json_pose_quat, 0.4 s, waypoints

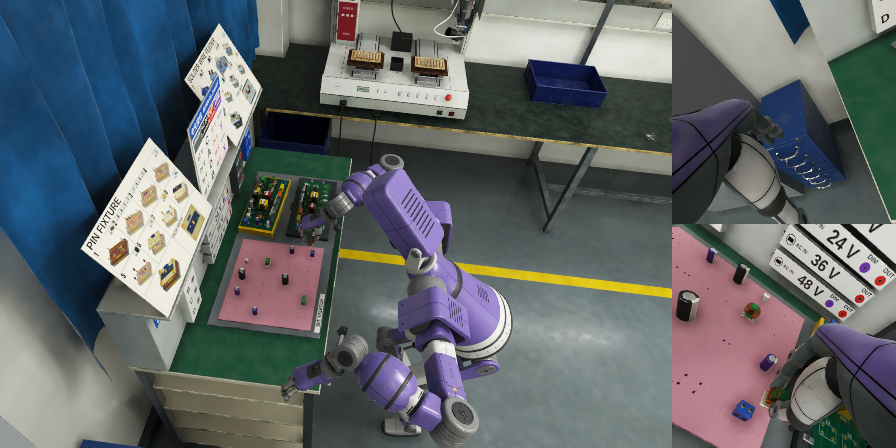R 477 -247 81, 0 0 -100, 100 -4 0, 10, tips 15 33 124, 24 57 125, 6 58 125, -10 41 58. L 420 380 197, 0 0 -100, -97 -26 0, 96, tips 15 12 123, 21 -106 124, 4 -106 125, -13 -107 122. Base. Camera 373 950 1480, 1 -68 -73, -100 -7 6
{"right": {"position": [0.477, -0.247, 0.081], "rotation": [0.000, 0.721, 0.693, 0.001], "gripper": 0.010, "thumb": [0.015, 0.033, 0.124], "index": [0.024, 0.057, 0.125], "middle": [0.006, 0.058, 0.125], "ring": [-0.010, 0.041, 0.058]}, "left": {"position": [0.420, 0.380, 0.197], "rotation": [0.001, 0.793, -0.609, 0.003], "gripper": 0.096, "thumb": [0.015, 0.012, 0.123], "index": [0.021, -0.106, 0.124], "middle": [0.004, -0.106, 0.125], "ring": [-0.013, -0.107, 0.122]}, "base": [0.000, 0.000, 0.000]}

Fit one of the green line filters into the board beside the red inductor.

{"right": {"position": [0.487, -0.346, 0.084], "rotation": [0.000, 0.721, 0.692, 0.001], "gripper": 0.000, "thumb": [0.016, 0.044, 0.121], "index": [0.023, 0.050, 0.123], "middle": [0.006, 0.053, 0.123], "ring": [-0.010, 0.042, 0.056]}, "left": {"rotation": [0.001, 0.793, -0.609, 0.002]}}
